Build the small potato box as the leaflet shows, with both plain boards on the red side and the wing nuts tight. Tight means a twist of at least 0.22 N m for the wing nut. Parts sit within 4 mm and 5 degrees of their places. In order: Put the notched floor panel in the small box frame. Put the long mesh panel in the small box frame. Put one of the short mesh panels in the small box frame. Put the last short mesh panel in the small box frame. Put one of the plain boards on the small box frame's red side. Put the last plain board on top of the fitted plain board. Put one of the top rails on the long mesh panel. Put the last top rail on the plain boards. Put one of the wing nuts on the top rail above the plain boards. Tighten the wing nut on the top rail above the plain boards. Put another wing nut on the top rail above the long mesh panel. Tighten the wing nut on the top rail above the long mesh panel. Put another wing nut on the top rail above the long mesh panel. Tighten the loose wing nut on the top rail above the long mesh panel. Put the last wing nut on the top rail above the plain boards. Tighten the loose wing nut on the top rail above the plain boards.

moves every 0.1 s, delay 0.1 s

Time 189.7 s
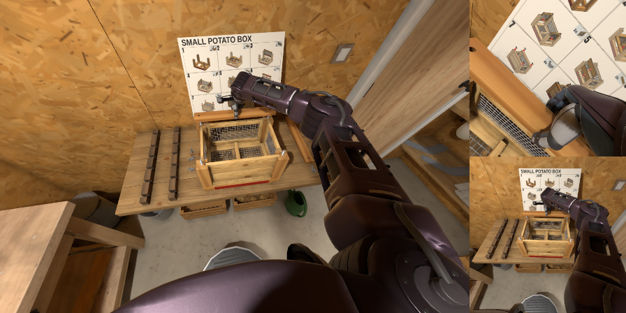C555 R501613390503600498482502598038t514512605i517563605m504563605r490563602l477559592e552561320 E489554

R499504498t500528493i500484496r500498500
R499504498
R499503498
R499503499
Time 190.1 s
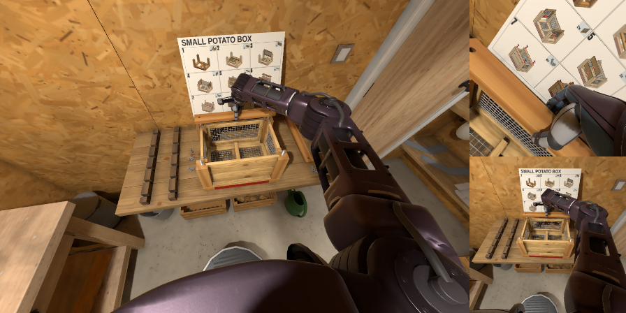C555 R501615390503600497482503598038t513512605i517563605m504563605r490563602l477559592e552562320 E489554

R499503499
hold
hold
hold
R499498499501499498500
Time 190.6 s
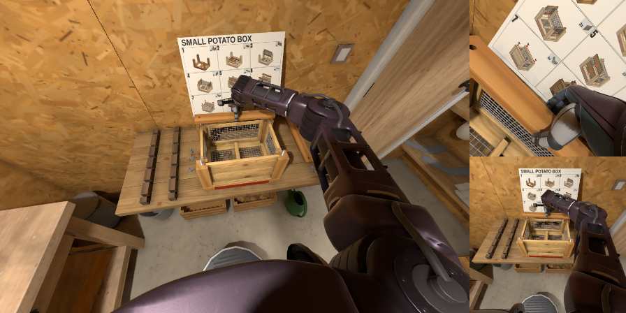C555 R501616390503600497482503598038t513512605i517563605m504563605r490563602l477559592e551563320 E489554

R498498499501499497500
hold
R499499498
R499499498500499499500
